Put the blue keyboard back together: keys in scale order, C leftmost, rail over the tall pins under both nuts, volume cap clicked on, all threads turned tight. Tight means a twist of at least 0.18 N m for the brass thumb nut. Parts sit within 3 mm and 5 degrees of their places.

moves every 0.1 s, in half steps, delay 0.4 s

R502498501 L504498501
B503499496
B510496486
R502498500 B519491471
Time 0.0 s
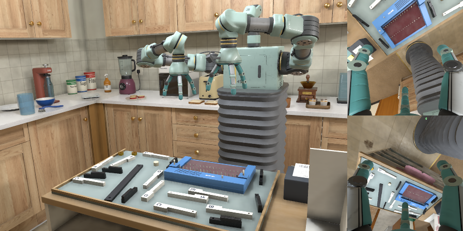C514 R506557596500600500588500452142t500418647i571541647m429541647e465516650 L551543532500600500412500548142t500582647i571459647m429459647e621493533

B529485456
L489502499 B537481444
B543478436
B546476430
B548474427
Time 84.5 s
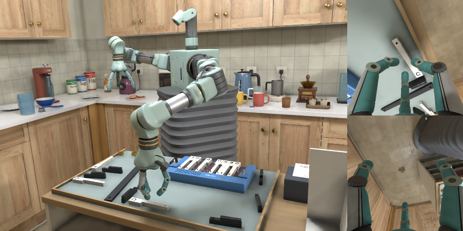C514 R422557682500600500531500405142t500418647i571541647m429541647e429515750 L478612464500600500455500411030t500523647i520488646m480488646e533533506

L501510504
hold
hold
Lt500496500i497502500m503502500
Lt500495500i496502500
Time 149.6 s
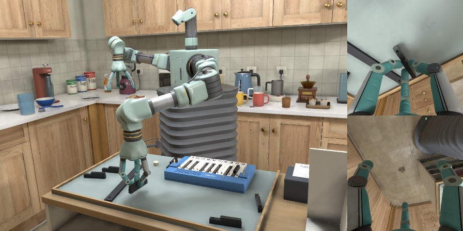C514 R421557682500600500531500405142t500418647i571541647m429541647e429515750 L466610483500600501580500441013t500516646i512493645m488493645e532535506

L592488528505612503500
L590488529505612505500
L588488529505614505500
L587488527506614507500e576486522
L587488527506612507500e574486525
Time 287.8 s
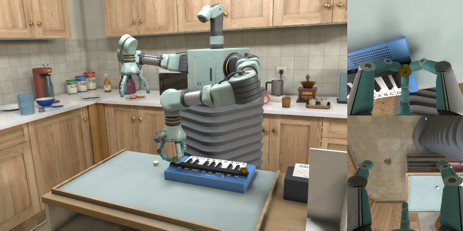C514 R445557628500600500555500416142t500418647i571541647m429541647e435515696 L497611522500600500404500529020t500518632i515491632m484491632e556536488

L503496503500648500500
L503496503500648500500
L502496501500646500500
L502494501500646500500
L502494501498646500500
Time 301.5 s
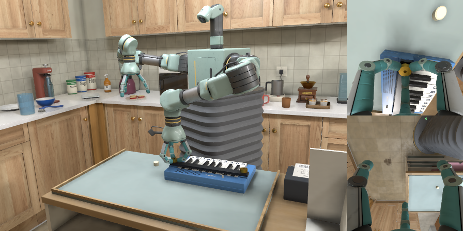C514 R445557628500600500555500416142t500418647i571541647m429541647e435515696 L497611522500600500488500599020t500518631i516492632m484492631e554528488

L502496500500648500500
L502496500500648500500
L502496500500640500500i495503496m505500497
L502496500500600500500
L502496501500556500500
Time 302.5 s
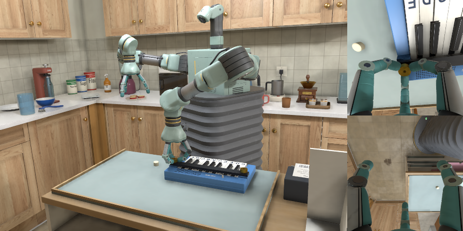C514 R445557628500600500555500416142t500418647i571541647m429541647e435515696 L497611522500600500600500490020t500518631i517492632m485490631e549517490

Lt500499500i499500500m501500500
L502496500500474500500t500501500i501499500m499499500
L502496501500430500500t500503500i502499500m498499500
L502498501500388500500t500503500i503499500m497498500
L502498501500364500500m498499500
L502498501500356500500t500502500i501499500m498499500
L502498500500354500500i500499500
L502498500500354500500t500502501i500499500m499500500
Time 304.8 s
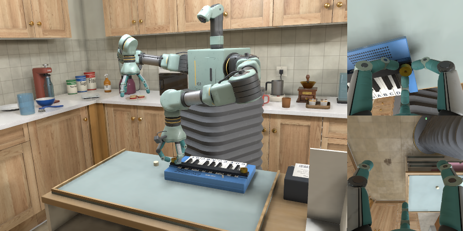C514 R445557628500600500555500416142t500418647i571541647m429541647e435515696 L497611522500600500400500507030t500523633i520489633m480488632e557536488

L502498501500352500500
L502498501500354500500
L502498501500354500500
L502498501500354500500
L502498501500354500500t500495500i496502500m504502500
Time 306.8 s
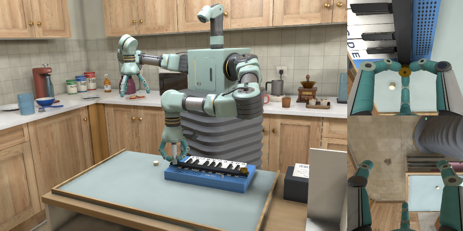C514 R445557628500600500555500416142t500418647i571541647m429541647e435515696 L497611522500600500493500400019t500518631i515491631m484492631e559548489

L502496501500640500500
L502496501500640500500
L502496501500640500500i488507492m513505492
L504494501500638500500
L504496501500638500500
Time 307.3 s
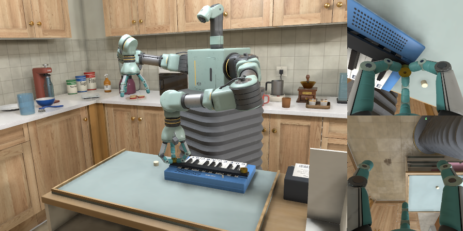C514 R445557628500600500555500416142t500418647i571541647m429541647e435515696 L496611522500600500413500452019t500517631i515492631m484492631e557540488

L504496501500640500500
L504496499500640500500
L504494499500640500500
L504496499500640500500
L504496499500640500500
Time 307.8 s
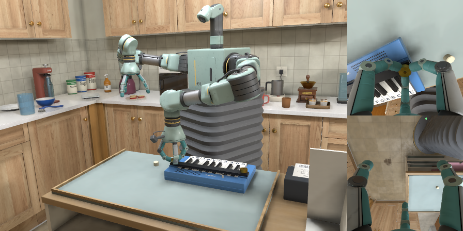C514 R445557628500600500555500416142t500418647i571541647m429541647e435515696 L496611522500600500411500546019t500517631i515492631m484491631e555534488

L502496500500640500500
L502496500500640500500t500493496i490509492m514501493
L502496500500640500500
L502494500500640500500i492512492m514498493
L502496500500618500500i493513492m515496494
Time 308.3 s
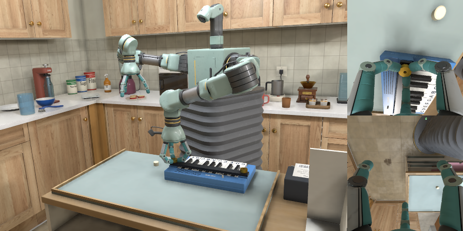C514 R445557628500600500555500416142t500418647i571541647m429541647e435515696 L496611522500600500489500599018t500517631i514490631m483494631e553527488

L500496500500576500500i494515492m515494494
Li495516492m515493494
Li496517492m512497494
L501494504500504500500
Li497518492m509499495
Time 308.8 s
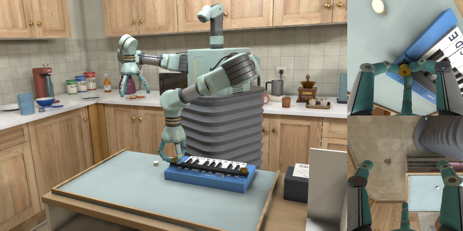C514 R445557628500600500555500416142t500418647i571541647m429541647e435515696 L497611522500600500575500566019t500517631i512486631m483498631e551522489

hold
L501496504500506500500
L501496504500536500500
L501496506500570500500
L501494506500596500500
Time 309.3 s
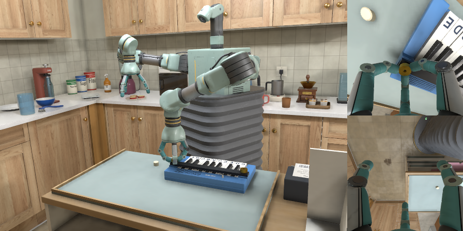C514 R445557628500600500555500416142t500418647i571541647m429541647e435515696 L497611521500600500585500553018t500518632i512487631m487492631e551521489

L504496507500602500500
L505496505500576500500t500491494i495516492m508502495
L504496501500544500500
hold
Lm510503495
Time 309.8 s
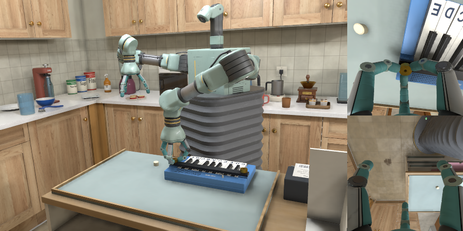C514 R445557628500600500555500416142t500418647i571541647m429541647e435515696 L496611521500600500598500520019t500519632i514490631m488489631e550519490

hold
Lt500490493i495516491
Lt500495497i496507496m505502498
Lt500499500i499500500m501500500
Lt500501500i501499500m499499500
Lt500503500i503499500m498498500
Lt500504499i504500499m497498499
L504498501t500504499i504500499m497498499
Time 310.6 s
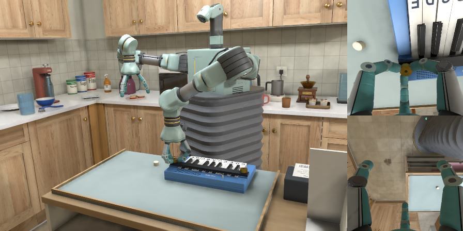C514 R445557628500600500555500416142t500418647i571541647m429541647e435515696 L496611522500600500600500494019t500520632i513490631m487490631e549517490

L503484503t500501500i502501500m499499500
L501460506t500499500i501502500
L486438524i500501500e486458512
L460430553500496500500t500499500i501500500m499500500
L435444585500492500500i502500501m498501501
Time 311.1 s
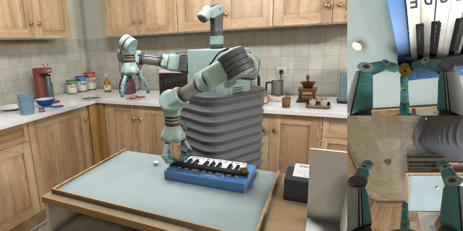C514 R445557628500600500555500416142t500418647i571541647m429541647e435515696 L496611522500600500600500493027t500524632i516487631m484488631e549517490

L419470605500488500500m497501501
L420510607500486500500
L429552594500486500500
L449576569500488502500
L473582540i501500500
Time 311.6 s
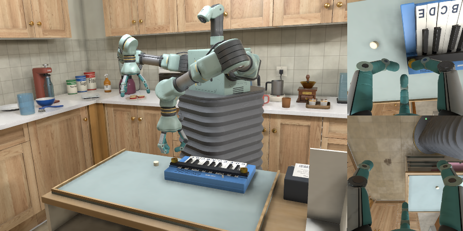C514 R446557628500600500555500416142t500418647i571541647m429541647e435515696 L491601528500600500600500495028t500523632i518488632m483488631e544510493

L492566517500496502500
hold
hold
L502502500
hold
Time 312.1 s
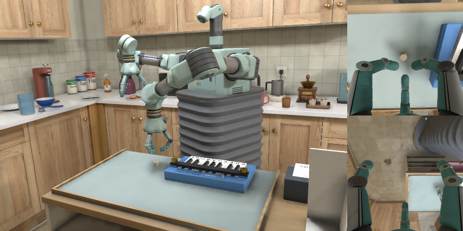C514 R445557629500600500555500416142t500418647i571541647m429541647e435515696 L477610545500600500600500504029t500523632i519488632m481489632e524518504

hold
hold
hold
hold
L505498497
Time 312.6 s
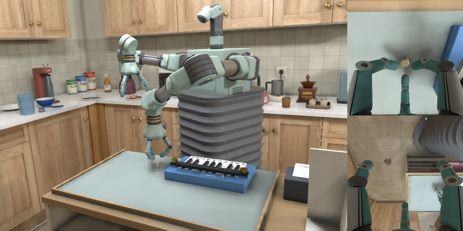C514 R445557628500600500555500416142t500418647i571541647m429541647e435515696 L477615546500600500600500505029t500523632i520488632m481489632e523522504

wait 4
L502508501
L500520502
L500530502
L502534501
L502528501
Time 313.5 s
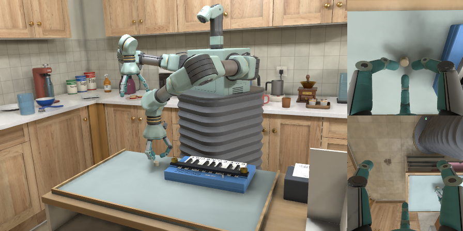C514 R445557628500600500555500416142t500418647i571541647m429541647e435515696 L477615546500600500600500505029t500523632i520488632m481489632e523522504

L502522501
hold
hold
hold
Lt500496500i497502500m503502500
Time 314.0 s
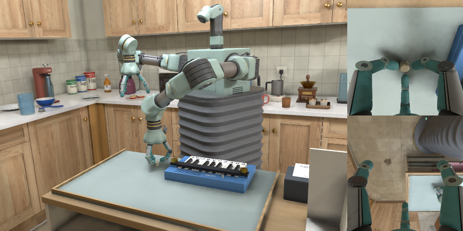C514 R445557628500600500555500416142t500418647i571541647m429541647e435515696 L477621546500600500600500505029t500523632i520488632m481489632e522526505

Lt500495500i496503500
L502498500m504502500
Lt500496500i496503500m504502500
Lt500501500i499501499m501500500
Lt500500499i498501498m502501499
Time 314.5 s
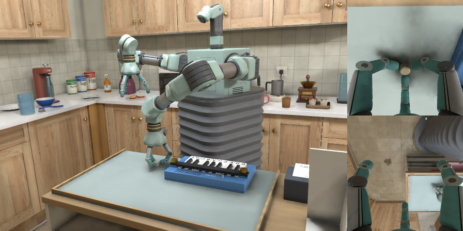C514 R445557628500600500555500416142t500418647i571541647m429541647e435515696 L477622546500600500600500505027t500521632i519489632m481489632e521527505

hold
Lt500498500i497501499m503501499
hold
Lm502501499
Lt500499499
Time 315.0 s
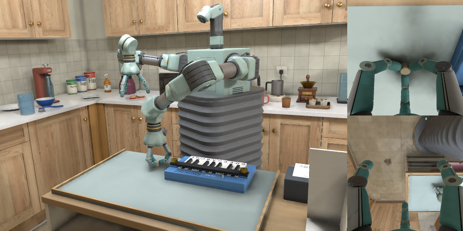C514 R445557628500600500555500416142t500418647i571541647m429541647e435515696 L477623546500600500600500505020t500519632i516491632m484491632e521527505

hold
hold
hold
hold
hold
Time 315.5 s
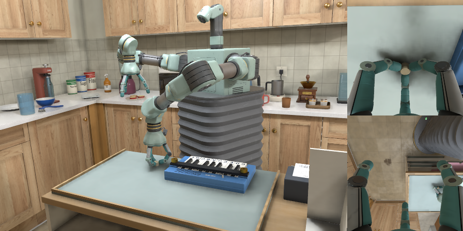C514 R445557628500600500555500416142t500418647i571541647m429541647e435515696 L477623546500600500600500505019t500518632i515491632m485491632e521527505

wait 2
L504482499
L506462499500496502500
L512424491500484502500
L526398479500464500500
L554398451500438500500
L584420425500414500500
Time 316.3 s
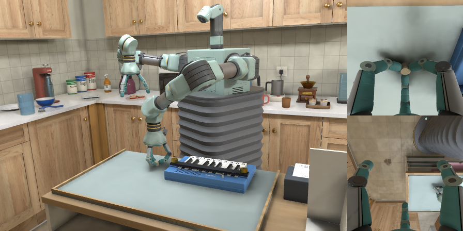C514 R445557628500600500555500416142t500418647i571541647m429541647e435515696 L477622546500600500600500505019t500518632i515491632m485491632e521527505

L606452405500396500500
L614476397502388500500
L615492399502382500500
L611498402500382500500
L610498404500380498500
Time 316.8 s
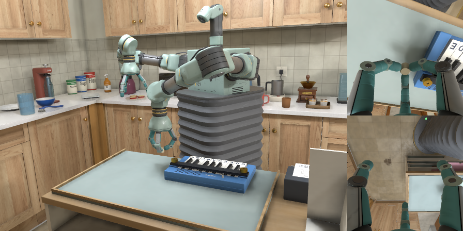C514 R445557629500600500555500416142t500418647i571541647m429541647e435515696 L486604538499600500592501540019t500518632i515491632m485491632e532516498

L607498403500380498500
L611498400500380500500
L614500397500382500500
L620504393500390500500
L618512396500402498500t500499500i497502498
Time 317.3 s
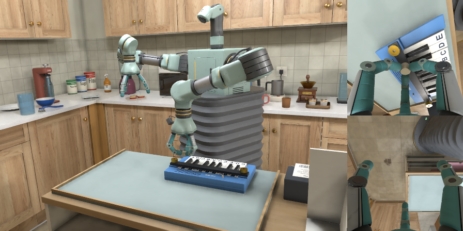C514 R445557628500600500555500416142t500418647i571541647m429541647e435515696 L509603517500600500532500595019t500518632i515491632m485491632e563518486

L596526416500426498500
L568538442500450498500
L536532470
L514518488
L504504499498496500500
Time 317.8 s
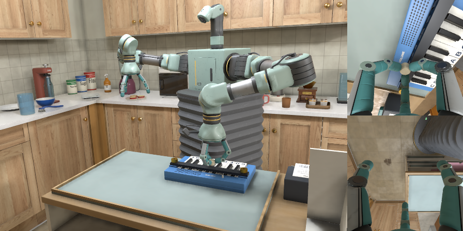C514 R446557628500600500555500416142t500418647i571541647m429541647e435515696 L532604496499600501455499590019t500518632i515492632m485491632e596524486

hold
hold
hold
L500498506
L500498508
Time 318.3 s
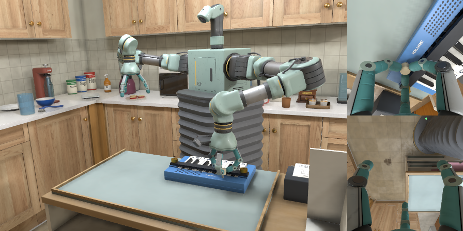C514 R445557628500600500555500416142t500418647i571541647m429541647e435515696 L538609490500600500441500581019t500518632i515492632m485492632e605527488

L500500508
L500502506
L501504504
L500506502
L502508501
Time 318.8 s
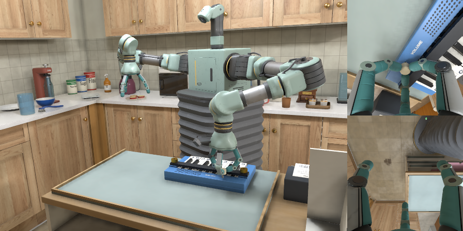C514 R446557628500600500555500416142t500418647i571541647m429541647e435515696 L538609491500600500441500581019t500518632i515492632m485492632e605527488

L502508501
L500508502
L500506502
L500504502
hold
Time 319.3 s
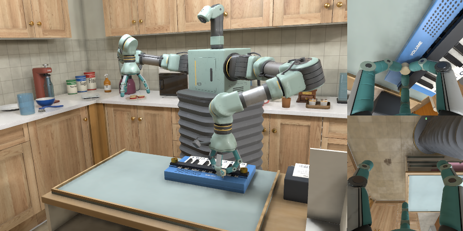C514 R446557628500600500555500416142t500418647i571541647m429541647e435515696 L538611491500600500441500581019t500518632i515492632m485492632e605527488

hold
Lt500498499i498501499m502500500
hold
hold
hold
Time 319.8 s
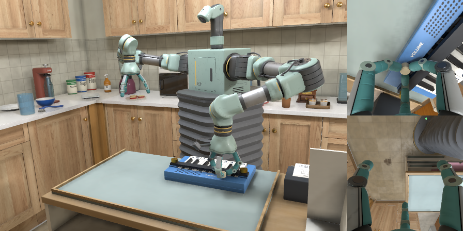C514 R446557628500600500555500416142t500418647i571541647m429541647e435515696 L538613491500600500441500581019t500518632i515492631m485491632e604528488

hold
L501496504
L501496506
hold
Lt500499499
L501498504
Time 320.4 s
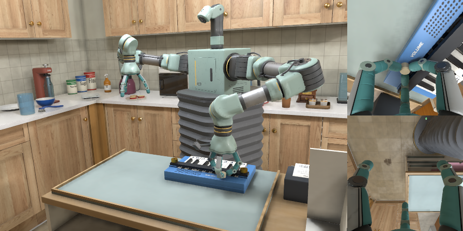C514 R446557628500600500555500416142t500418647i571541647m429541647e435515696 L538613491500600500441500581019t500518632i515492632m485491633e604528488

hold
hold
L501496504500502500500i499501500m501501500
Lt500500501i499500500m500501500
L500492502t500502500i501499500m499499500
